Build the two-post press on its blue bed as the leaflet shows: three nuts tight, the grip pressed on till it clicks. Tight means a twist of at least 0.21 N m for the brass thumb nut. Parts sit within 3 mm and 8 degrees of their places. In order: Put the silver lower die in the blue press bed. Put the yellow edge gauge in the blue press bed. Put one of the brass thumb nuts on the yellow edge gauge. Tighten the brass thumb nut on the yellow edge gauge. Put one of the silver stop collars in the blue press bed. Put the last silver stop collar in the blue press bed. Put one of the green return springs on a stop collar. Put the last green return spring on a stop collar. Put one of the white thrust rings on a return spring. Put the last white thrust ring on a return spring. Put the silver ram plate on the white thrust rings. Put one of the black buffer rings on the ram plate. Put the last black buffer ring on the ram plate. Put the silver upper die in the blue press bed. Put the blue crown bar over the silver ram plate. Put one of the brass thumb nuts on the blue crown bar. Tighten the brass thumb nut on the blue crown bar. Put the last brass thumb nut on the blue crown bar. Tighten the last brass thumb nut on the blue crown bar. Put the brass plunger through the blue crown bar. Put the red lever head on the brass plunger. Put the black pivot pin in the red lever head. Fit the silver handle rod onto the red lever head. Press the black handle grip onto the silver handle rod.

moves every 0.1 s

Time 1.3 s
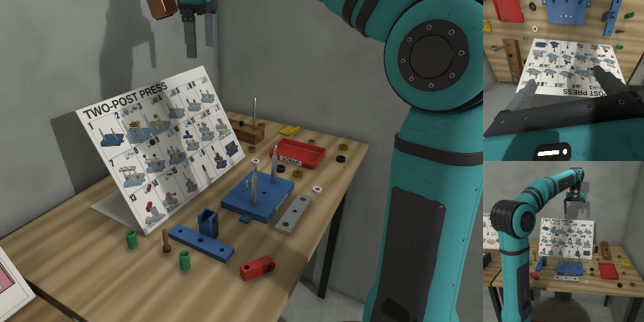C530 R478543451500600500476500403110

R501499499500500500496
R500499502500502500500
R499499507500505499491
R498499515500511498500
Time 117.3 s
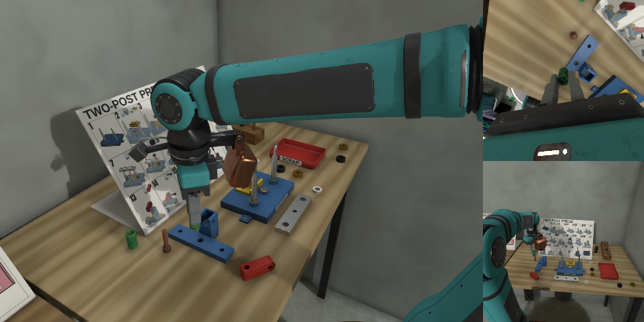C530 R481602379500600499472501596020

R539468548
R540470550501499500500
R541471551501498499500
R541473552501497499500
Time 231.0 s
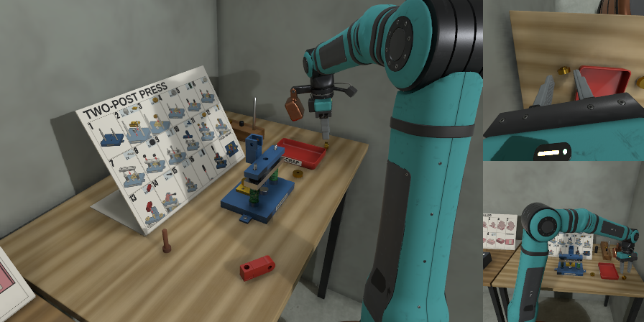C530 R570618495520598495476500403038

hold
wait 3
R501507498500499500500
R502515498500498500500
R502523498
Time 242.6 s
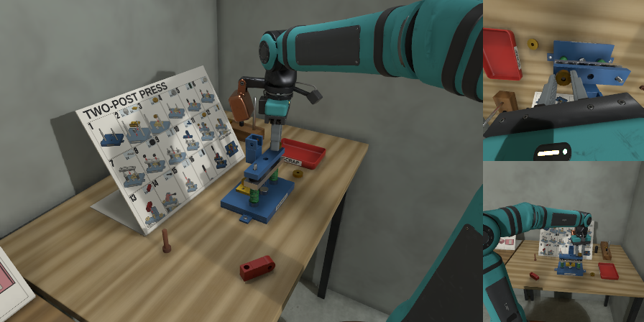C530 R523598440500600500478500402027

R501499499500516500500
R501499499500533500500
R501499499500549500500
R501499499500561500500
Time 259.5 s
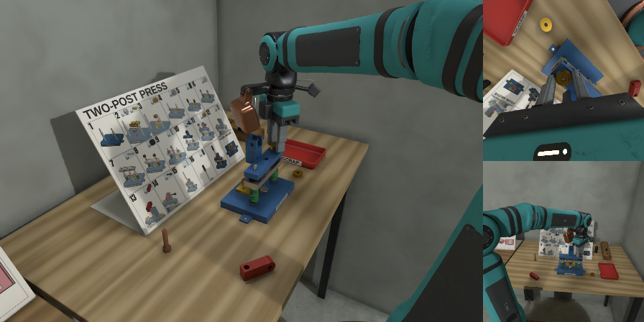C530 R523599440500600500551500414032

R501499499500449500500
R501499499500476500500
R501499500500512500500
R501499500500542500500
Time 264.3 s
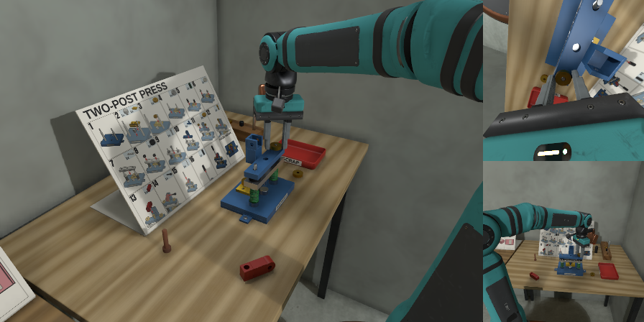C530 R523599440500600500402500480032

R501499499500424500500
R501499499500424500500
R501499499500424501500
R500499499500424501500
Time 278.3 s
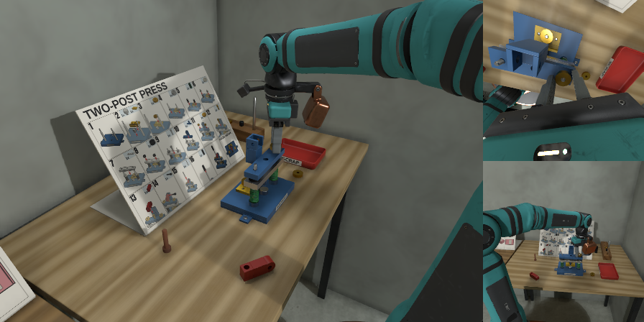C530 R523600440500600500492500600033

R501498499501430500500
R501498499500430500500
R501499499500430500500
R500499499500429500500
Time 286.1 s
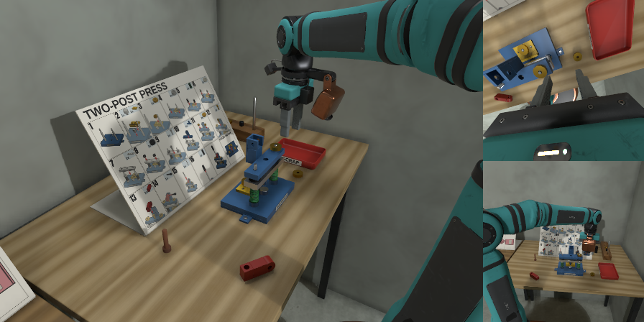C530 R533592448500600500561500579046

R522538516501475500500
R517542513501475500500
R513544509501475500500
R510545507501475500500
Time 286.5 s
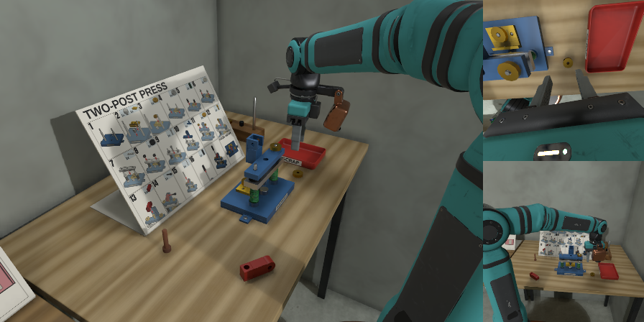C530 R540606454499600500533500594046

R509545505500476499500
R506540503500480499500
R504533501500485499500
R502520500
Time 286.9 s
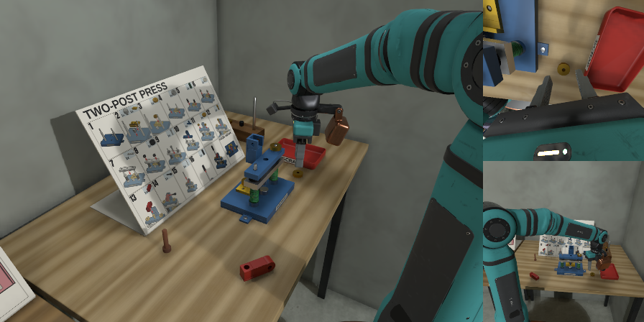C530 R542619455500600499511501599046

R501510499501496500500
hold
hold
hold
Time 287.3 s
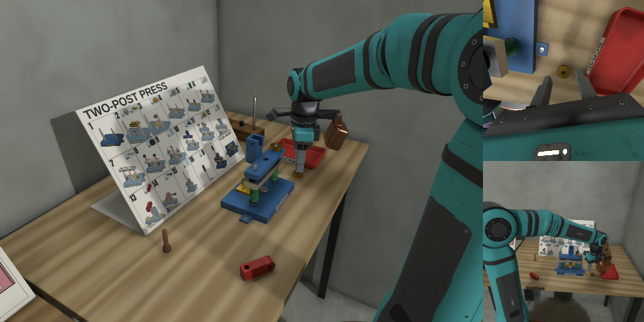C530 R542622455500600500507500600046

hold
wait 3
R501508499
R501516499
R501520499
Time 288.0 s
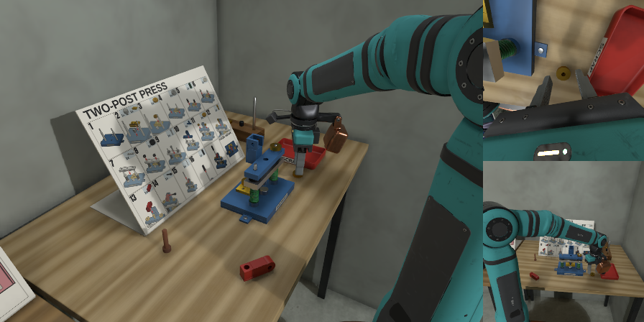C530 R542625455500600500507500600046

R501518499
R501511499
hold
hold
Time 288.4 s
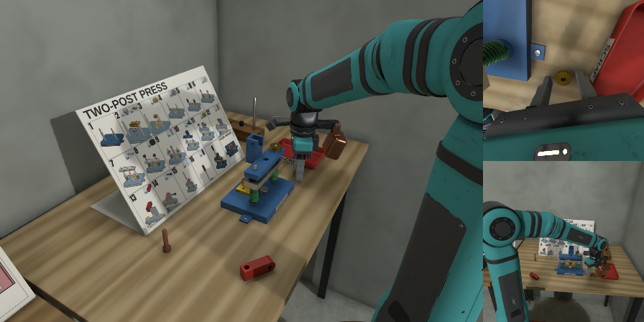C530 R542629455500600500507500600046

R501500499500500500460
R501499499500500500460
R501499499500500500460
R500499499500500500472
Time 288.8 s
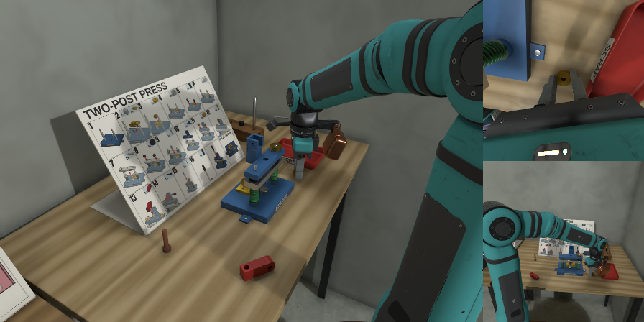C530 R542630455500600500507500600027

R500499499
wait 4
R501490499
R501480499
R501467499
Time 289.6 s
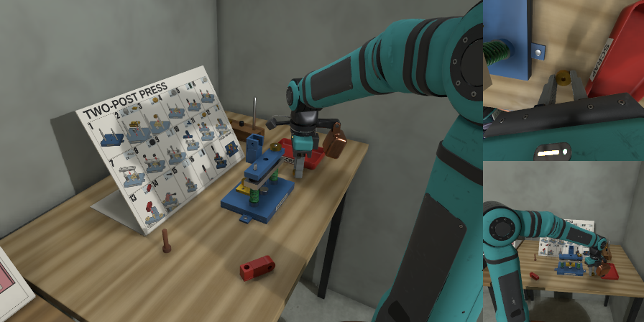C530 R542628455500600500507500600027

R501459499
R500461500
R500469499
R500481499
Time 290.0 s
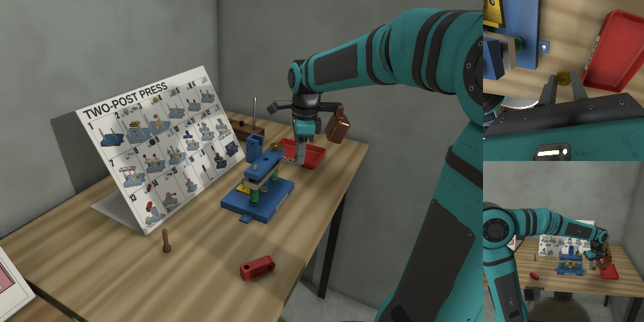C530 R542616455500600500507500600027

R501490499
hold
hold
hold
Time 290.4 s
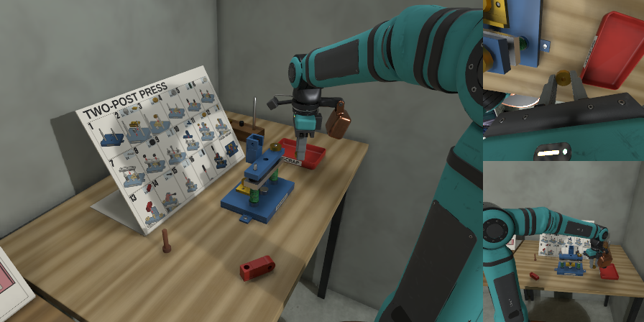C530 R542614455500600500507500600027

hold
R499489494500496501500
R497478487500492501500
R492464477500486500500
R486456468500481500500
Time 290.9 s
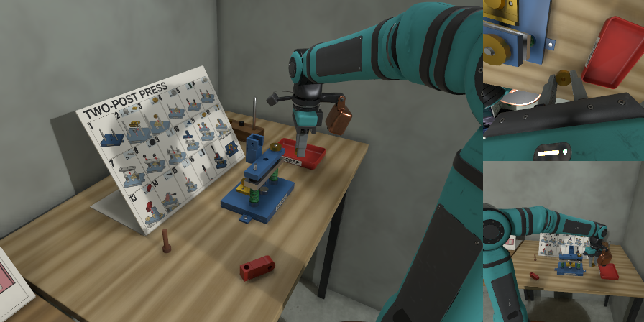C530 R542611454500600500502500600027

R479453461500477500500
R473455456500476500500
R467461453500475501500
R462467452500475501500
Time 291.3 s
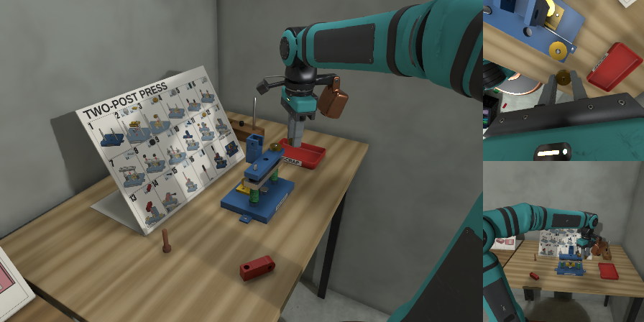C530 R534595440501600500475500597027

R458475451499475501500
R455481450499476501500
R453492451499476500500
R454501454500477501500
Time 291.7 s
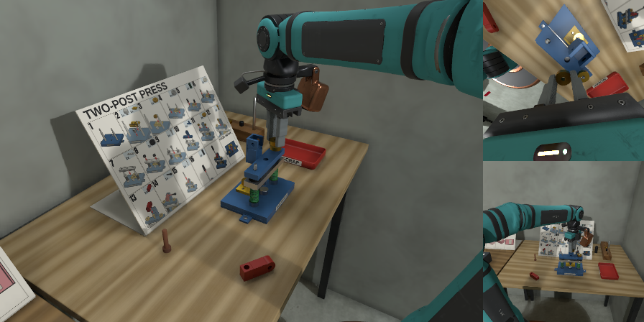C530 R520589425501600500451500587027

R464512465500481501500
R477518478500487501500
R489516489499493501500
R496510495
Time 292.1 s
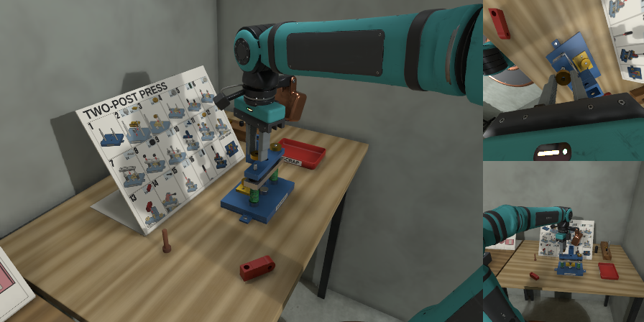C530 R510593416500600500436500577027

hold
R501501499500499500500
R501500499
hold
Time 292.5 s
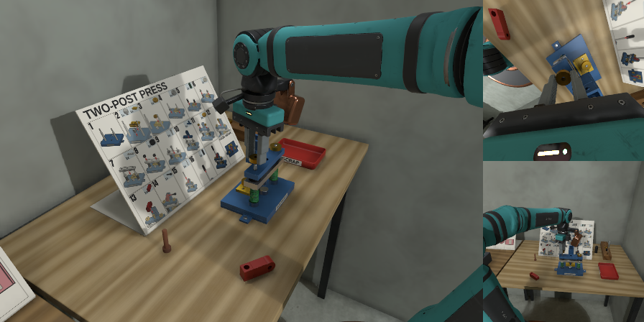C530 R510594416500600500435500576027

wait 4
R501500500
R501502500
R501504500
R501505500
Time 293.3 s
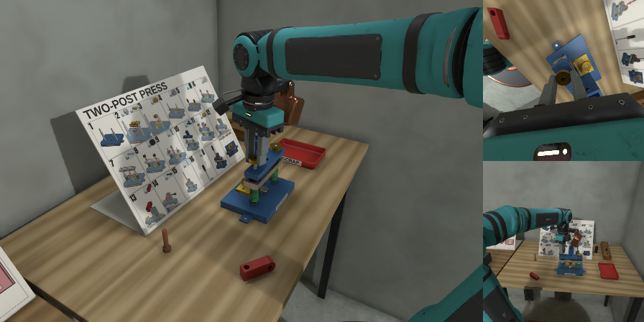C530 R510595416500600500435500576027

R501505500
R501506500
R500506499
R500506499
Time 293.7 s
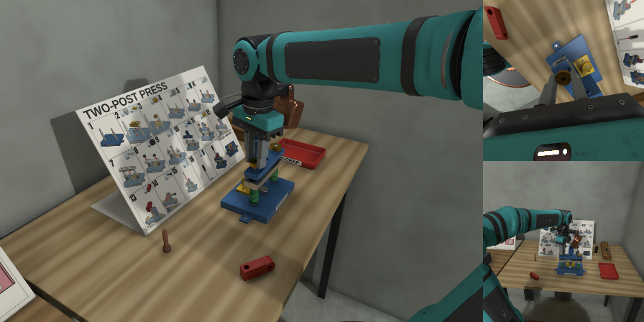C530 R510597416500600500435500576027

R500504499
R501502500
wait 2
R501497500
R501493500
R501489500
R501485499
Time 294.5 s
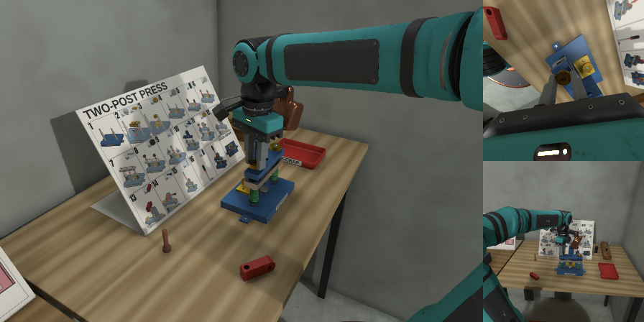C530 R510598416500600500435500576027

hold
R501486499
hold
hold
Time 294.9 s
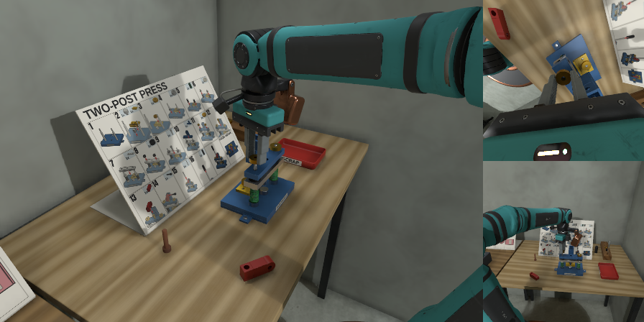C530 R510594416500600500435500576027

hold
hold
hold
R501500500
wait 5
R501497499499502502500
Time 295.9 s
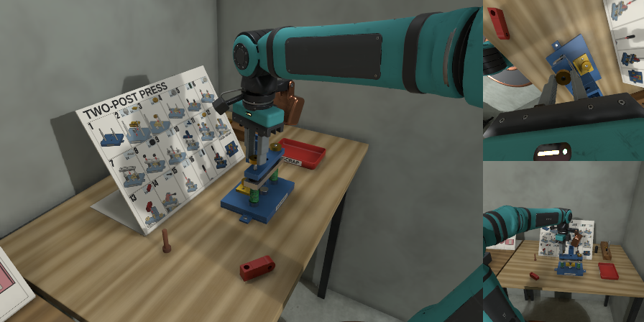C530 R510595416500600500435500576027

R501496499497505504500
R500494498494509508500
R500492498492513511500
R500491498491515514500
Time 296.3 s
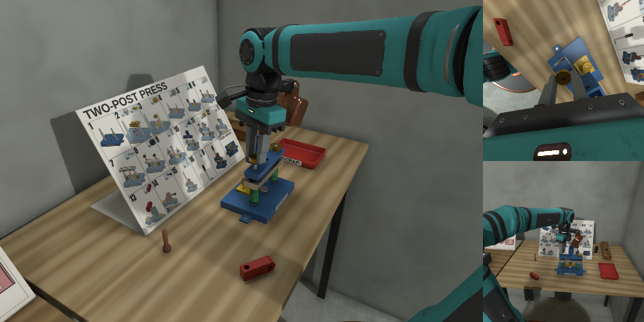C530 R510593416493600495441500581027

R501490499491516515500
R501490499491516516500
R501491500491517516500
R502493500492517517500
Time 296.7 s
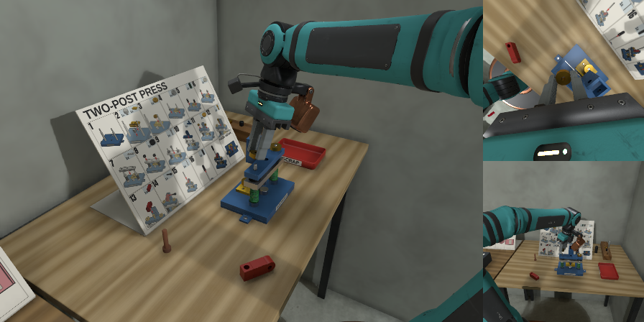C530 R510591415475596488456500590027

R502496501493517517500
R502500501494516517500
R501502501495516517500
R500507500496513514500
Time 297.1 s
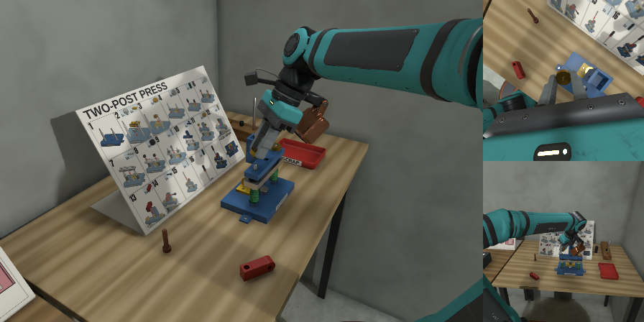C530 R510590416456589488473500596027

R500509500498510510500
R500508500
hold
hold
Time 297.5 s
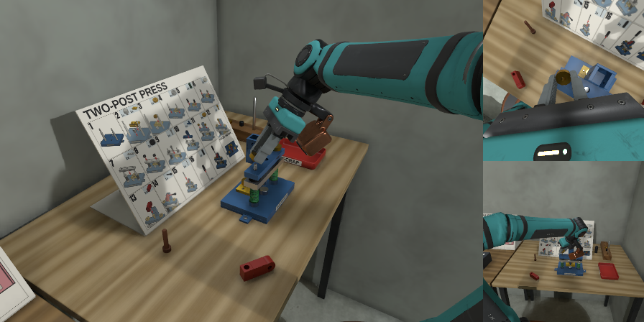C530 R510593416447584490482500598027

hold
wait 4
R501501499
R501502499500500501500
R501504499
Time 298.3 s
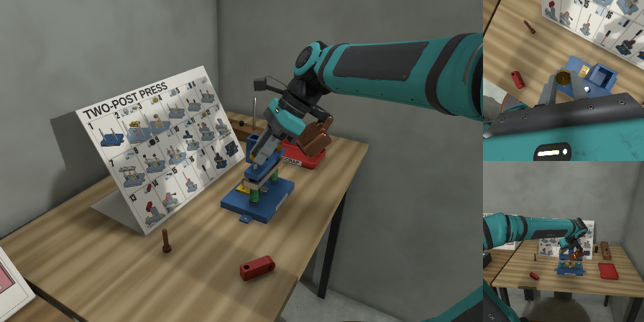C530 R510594416447584490482500598027

R501504500
R501505500
R501506500
R501508500
